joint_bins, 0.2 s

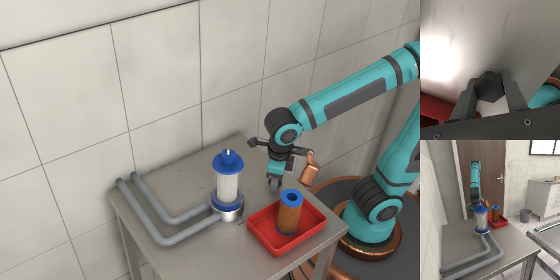R joints 20 -16 130 0 67 -149, 438 -136 22, 0 0 -100, -77 -63 0, 35. Camera 1077 467 928, -42 -63 -65, -83 56 0

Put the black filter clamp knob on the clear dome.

128 127 128 127 127 129 59
